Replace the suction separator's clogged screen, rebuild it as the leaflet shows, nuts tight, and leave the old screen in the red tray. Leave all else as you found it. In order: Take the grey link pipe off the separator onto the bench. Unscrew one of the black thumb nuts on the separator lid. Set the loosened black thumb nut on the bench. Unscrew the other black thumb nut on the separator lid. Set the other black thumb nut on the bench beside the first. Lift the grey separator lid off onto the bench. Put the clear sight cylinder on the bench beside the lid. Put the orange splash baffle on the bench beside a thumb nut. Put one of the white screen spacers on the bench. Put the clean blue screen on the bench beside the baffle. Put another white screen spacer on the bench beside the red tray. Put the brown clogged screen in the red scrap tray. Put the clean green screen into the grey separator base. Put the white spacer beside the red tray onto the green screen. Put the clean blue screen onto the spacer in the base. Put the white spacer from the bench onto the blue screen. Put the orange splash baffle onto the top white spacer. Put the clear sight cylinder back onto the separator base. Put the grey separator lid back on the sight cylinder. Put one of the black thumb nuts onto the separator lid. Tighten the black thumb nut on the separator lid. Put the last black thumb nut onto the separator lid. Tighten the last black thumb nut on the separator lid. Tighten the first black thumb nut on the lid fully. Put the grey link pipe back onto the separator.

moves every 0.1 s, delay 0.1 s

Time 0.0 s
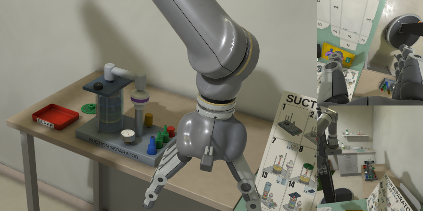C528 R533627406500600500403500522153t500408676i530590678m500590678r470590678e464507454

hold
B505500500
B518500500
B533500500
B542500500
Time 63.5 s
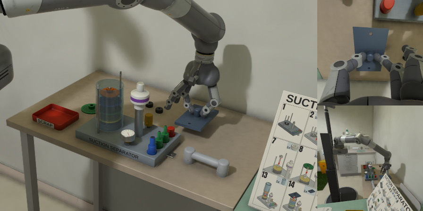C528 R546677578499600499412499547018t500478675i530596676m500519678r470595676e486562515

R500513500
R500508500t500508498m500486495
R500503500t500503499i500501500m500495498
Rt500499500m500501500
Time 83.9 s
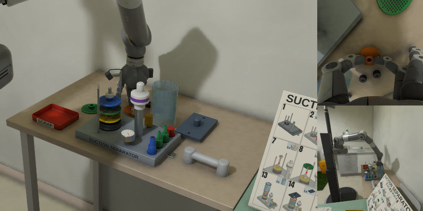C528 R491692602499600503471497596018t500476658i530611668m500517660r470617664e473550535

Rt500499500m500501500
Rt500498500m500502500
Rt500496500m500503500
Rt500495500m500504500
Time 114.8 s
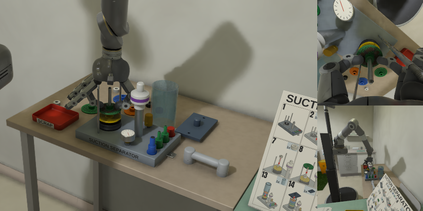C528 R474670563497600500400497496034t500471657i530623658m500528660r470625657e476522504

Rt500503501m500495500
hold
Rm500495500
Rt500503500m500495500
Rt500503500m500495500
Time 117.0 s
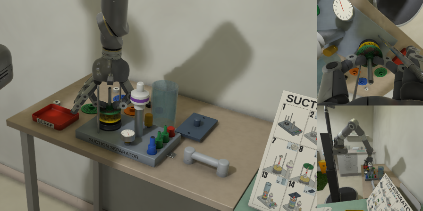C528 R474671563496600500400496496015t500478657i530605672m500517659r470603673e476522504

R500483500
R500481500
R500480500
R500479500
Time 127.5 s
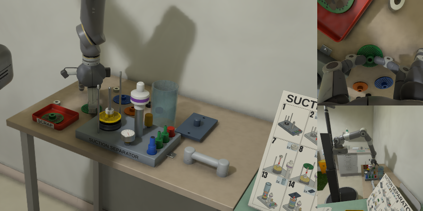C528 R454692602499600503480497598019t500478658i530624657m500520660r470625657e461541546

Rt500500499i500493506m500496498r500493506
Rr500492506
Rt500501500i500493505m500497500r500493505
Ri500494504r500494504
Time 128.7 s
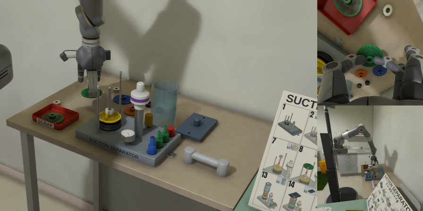C528 R454674602499600504475496597017t500478658i530600674m500518660r470600674e460528540

R505469491499483500500i500496502r500496502
R505472488500482501500
R506474485500482501500
R508475483499483500500
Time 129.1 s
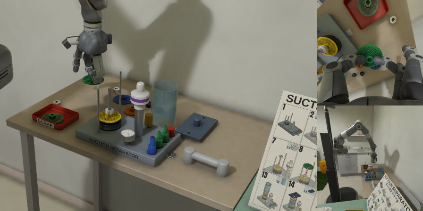C528 R456660597498600504451496587017t500478658i530596676m500518660r470595676e461519530

R509476483499482500500
R509477482499482500500
R510478480500482500500
R510479478500482501500e504489471
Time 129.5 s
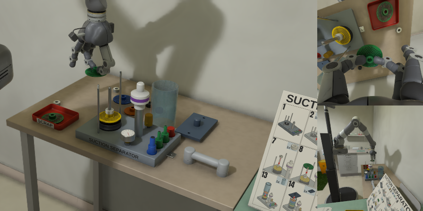C528 R460650590498600503428497570017t500478658i530595676m500518660r470595676e463512519

R510480477499482501500e504491471
R512482478499482500500e502490473
R511484477500482500500
R512486475500483500500
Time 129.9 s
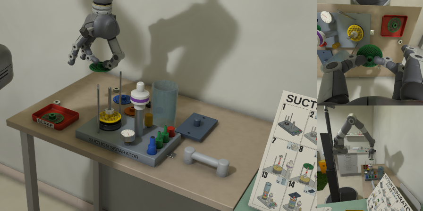C528 R466641580497600502412496547017t500478658i530595676m500518660r470595676e464507506

R512490474499483500500
R511495477499484500500
R509500480499487500500
R508505484500488500500
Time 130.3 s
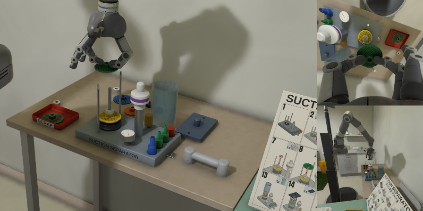C528 R471638569497600501403497523017t500478658i530595676m500518660r470595676e464504495

R507510487500489500500
R505515490499489500500
R503518493500489500500
R501516497500491500500
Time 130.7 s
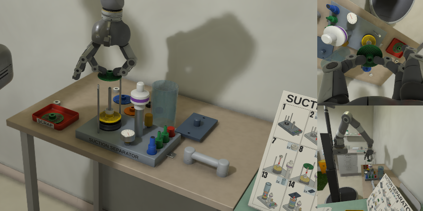C528 R474643564497600500400497506017t500478658i530595676m500518660r470595676e467506492

R500512498500493500500
R500507500500496500500
R500504500
hold
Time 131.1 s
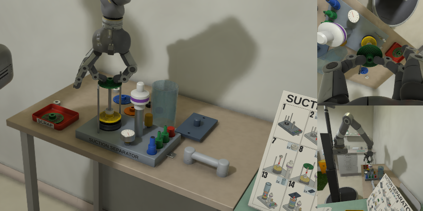C528 R474647563496600500400496497017t500478658i530595676m500518660r470595676e470509493

hold
hold
R499504500e503504500
R499509501e505507502
R500512501e505508504
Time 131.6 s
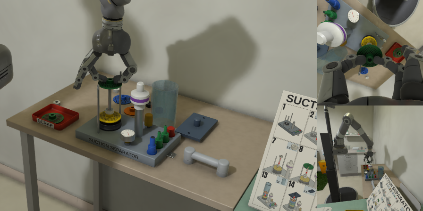C528 R474648563496600500400496497017t500478658i530595676m500518660r470595676e470510493

R500514500e505508505
R499515500e506509506
R500517500
R500518500
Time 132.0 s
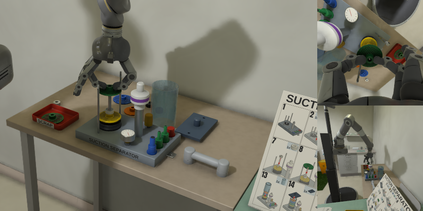C528 R474654563496600500400496497017t500478658i530595676m500518660r470595676e473514495

R500518500
R500518500
R500518500
R500517500
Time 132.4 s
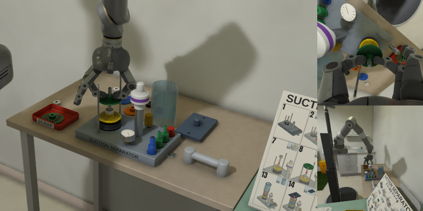C528 R474663563496600500400496497017t500478658i530595676m500518660r470595676e475519499

R500514500
R499510500
R500507500t500503499m500495498
Rt500501500m500498500
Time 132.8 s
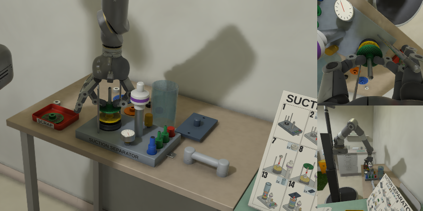C528 R474669563496600500400496497017t500478658i530595676m500518660r470595676e477523502

Rt500499500m500501500
Rt500498500m500502500
Rt500496500m500503500
Rt500495500m500504500
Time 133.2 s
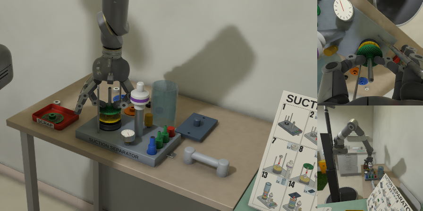C528 R474670563496600500400496497021t500476658i530595676m500520661r470595676e477523502

Rt500493500i500514492m500508500r500515492
Rt500496500i500517491r500520489
Ri500520488m500504499r500520488
Ri500516489r500515489
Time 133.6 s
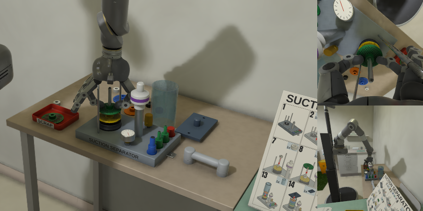C528 R474670563496600500400496497033t500471658i530609669m500527661r470610668e477523502

Ri500512490r500511491
Ri500508493
Rr500504496
Ri500503498r500502498
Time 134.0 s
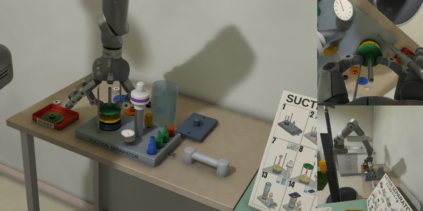C528 R474670563496600500400496497034t500470658i530623658m500527660r470623659e477523502

hold
Rr500501499
hold
R499499500
R499494500
R500486500
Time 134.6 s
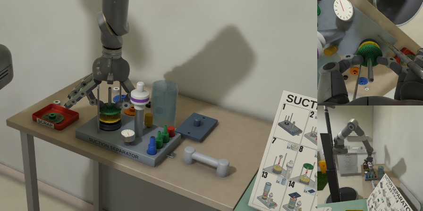C528 R474670563496600500400496497034t500470658i530625657m500527660r470624657e477523502

R500474500e494485486
R499463500
R499456500
R497454503
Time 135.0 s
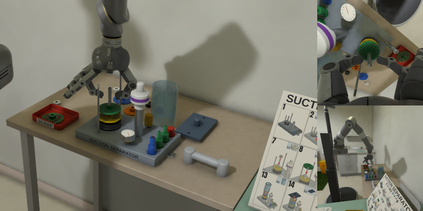C528 R474659563497600500400497497034t500470658i530625657m500527660r470624657e474516497

R490461509
R482472515
R473486523
R466498530e497502525
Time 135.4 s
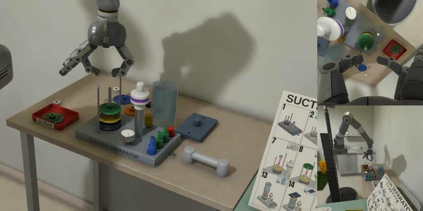C528 R469642567497600500400497497034t500470658i530625657m500527660r470624657e467506494

R463509533e500509533
R463516533e500513538
R464521532e499516540
R465525531e498519541
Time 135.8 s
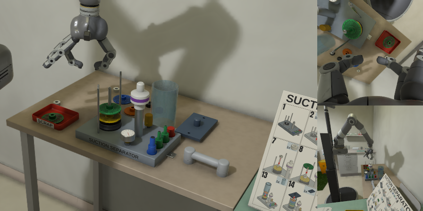C528 R453645580497600499400497497034t500470658i530625657m500527660r470624657e465509508

R466528529e497521541
R467531528e496524541
R469533527e494526540
R471536525e492528539
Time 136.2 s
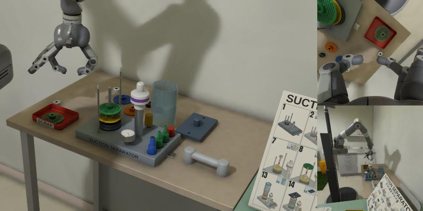C528 R438657593496600499400496497034t500470658i530625657m500527660r470624657e463519527

R474538523e491530537
R477539520e491532534
R482538515e492531528
R488534510
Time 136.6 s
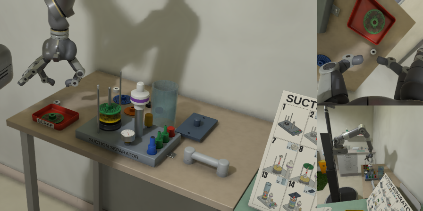C528 R425674603496600499400496497034t500470658i530625657m500527660r470624657e459532544

R493526506
R497519503
R499511501
R500505500
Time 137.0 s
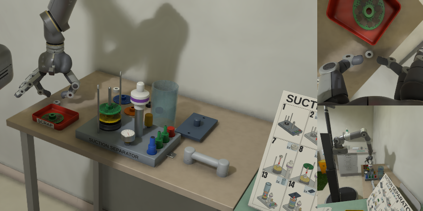C528 R421687606496600499400496497034t500470658i530625657m500527660r470624657e456542551

R501502500
hold
hold
hold
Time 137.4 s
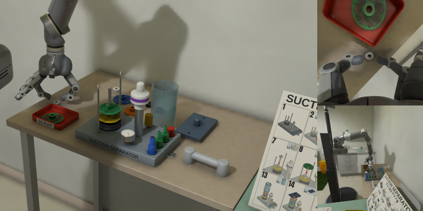C528 R422688606496600500400496497034t500470658i530625657m500527660r470624657e456543551

R499503500
R499507500
R500510500
R500511500
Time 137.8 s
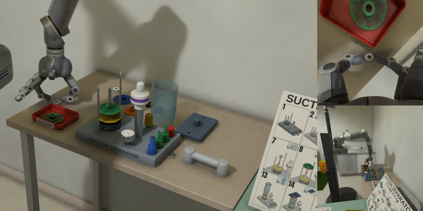C528 R421691606496600500400496497034t500470658i530625657m500527660r470624657e456545552

R500509500
R500506500
hold
R500501499
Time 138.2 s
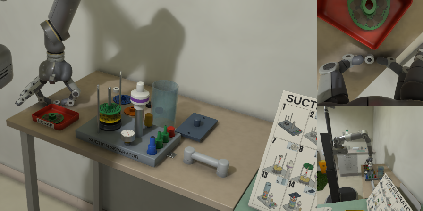C528 R422694606497600500400497497034t500470658i530625657m500527660r470624657e455547553

hold
Rt500505500m500495500
hold
hold
Rm500495500
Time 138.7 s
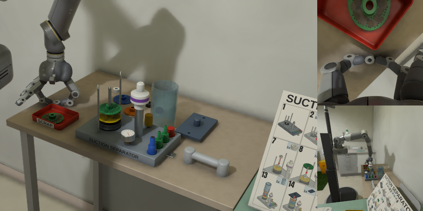C528 R422694606497600500400497497027t500474657i530625657m500523660r470624657e455547553

Rt500502500
Rt500502500m500496500
Rt500499500m500499500
Rt500499500i500498502m500498499r500498503
Ri500496503r500496504
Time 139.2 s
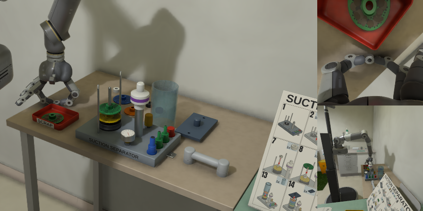C528 R422694606497600500400497497022t500475657i530625657m500520660r470624657e455547553

Rt500501500i500495504m500497499r500494505
Ri500496504r500493506
Ri500493505r500493505
Rr500495504
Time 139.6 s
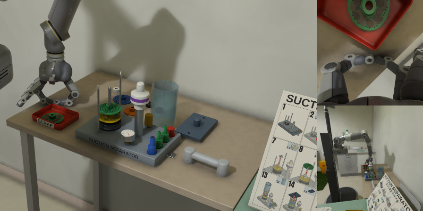C528 R422694606497600500400497497022t500475657i530620661m500519660r470618663e455547553

R500497500t500503499i500494504m500495498r500495503
R500491500t500504499i500492505r500492505
R502480499i500492505m500495498r500492505e504486491
R505468496i500492505m500495498r500492505e506477485
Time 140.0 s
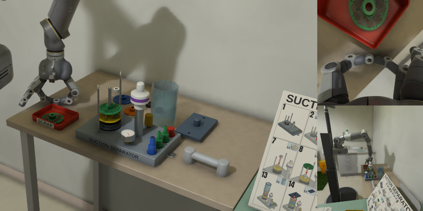C528 R421691606496600500400496497020t500475657i530610668m500519660r470610668e456546553

R509459492i500492505r500492505e507469479
R515455487i500492504r500492505e509465472
R521456482i500492504r500492504e510465467
R526460478i500493503e510468464
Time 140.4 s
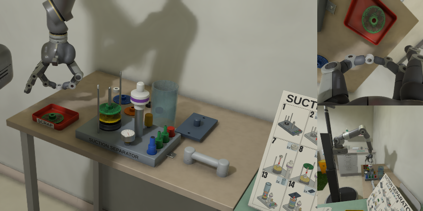C528 R427673601497600500400497497020t500476657i530601673m500519660r470601674e459533544

R529463475e510471461
R530465473i500497502r500497501e509473459
R532469471e507475458
R534472470e506478458
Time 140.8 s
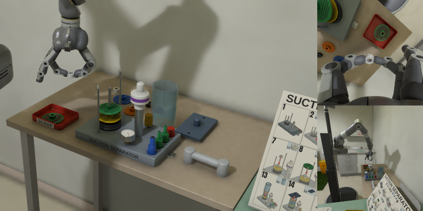C528 R440656590497600500400497497020t500476657i530595676m500519660r470595676e464519526

R536475470e504481459
R537478469e503484460
R537482467e502487461
R537486467e502490463
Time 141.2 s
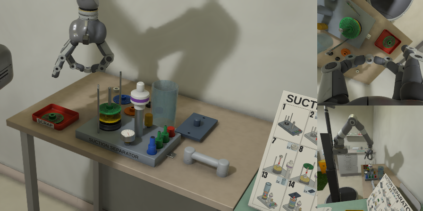C528 R456646577496600500400496497020t500476657i530595676m500519660r470594676e466510508

R535493469
R531502474
R523509481
R512514490
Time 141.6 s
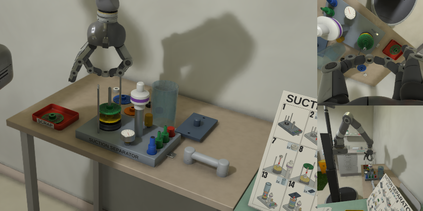C528 R471644565496600500400496497020t500476657i530595677m500519660r470594676e468507494

R505513495
R501508499
R501504500
hold
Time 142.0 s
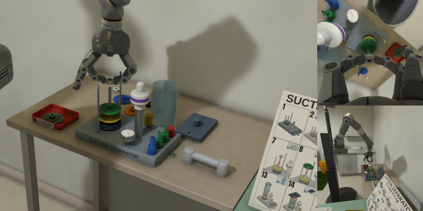C528 R474649563496600500400496497020t500476657i530595677m500519660r470594676e470510493

hold
hold
R499504500
R499509500
R500513500
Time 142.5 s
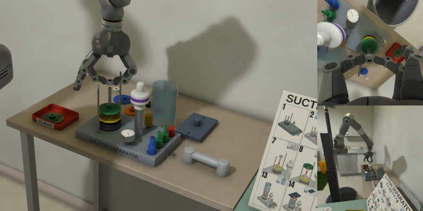C528 R474650563496600500400496497020t500476657i530595677m500519660r470594676e470510494

R500514500
R500515500
R500517500e508512505
R500519500
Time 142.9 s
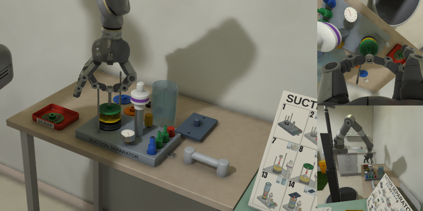C528 R474656563496600500400496497020t500476657i530595677m500519660r470594676e473514497

R500518500
R500516500
R500514500
R500511500
